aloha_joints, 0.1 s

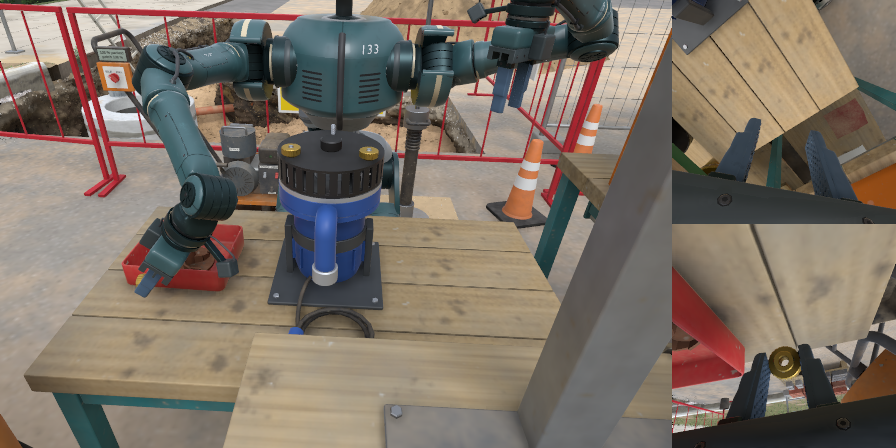R joints 98 18 -124 58 -93 93 -49, 583 -290 803, -5 -59 -80, 100 -5 -3, 28. L joints 129 63 -95 109 -62 112 -88, 362 294 1052, 0 -1 -100, -67 75 -1, 44. Torso joints 266. Base. Camera 1110 24 1260, -85 -2 -53, -4 100 3
[2.249, 1.103, -1.650, 1.903, -1.084, 1.948, -1.528, 0.40, 1.714, 0.308, -2.162, 1.016, -1.628, 1.623, -0.860, 0.26, 0.266, 0.000, 0.000, 0.000]

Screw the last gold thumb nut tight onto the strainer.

[2.250, 1.103, -1.650, 1.903, -1.083, 1.948, -1.527, 0.40, 1.677, 0.244, -2.228, 0.959, -1.691, 1.664, -0.809, 0.00, 0.266, 0.000, 0.000, 0.000]
